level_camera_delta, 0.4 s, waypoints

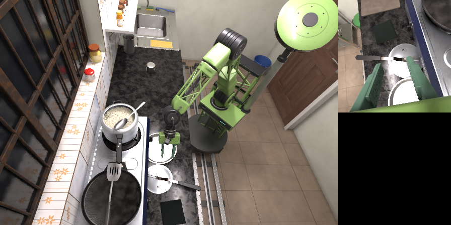R 120 1000 447, 2 81 -59, -100 0 -4, 47. Base. Camera 1248, 10 79 60, 99 -13 0

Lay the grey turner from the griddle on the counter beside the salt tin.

R500500500500500500500 B546550498
